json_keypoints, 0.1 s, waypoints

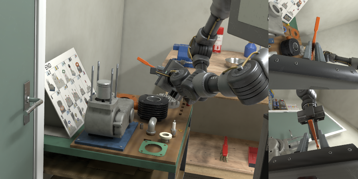R 362 -150 1054, 69 53 49, -53 -8 84, 30. L 422 -155 1090, 1 -100 -9, -53 -8 85, 11. Base. Camera 1110 1360 1542, -35 -89 -31, -94 34 8
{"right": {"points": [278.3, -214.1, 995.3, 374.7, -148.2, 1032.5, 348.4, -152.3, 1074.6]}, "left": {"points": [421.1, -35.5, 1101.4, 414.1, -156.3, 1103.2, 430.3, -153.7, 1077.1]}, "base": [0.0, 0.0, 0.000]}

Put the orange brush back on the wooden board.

{"right": {"points": [293.9, -201.0, 1007.7, 390.2, -134.8, 1044.5, 363.9, -138.7, 1086.6]}, "left": {"points": [421.0, -35.6, 1101.9, 416.8, -155.9, 1098.8, 427.7, -154.1, 1081.5]}, "base": [0.1, 0.0, 0.001]}
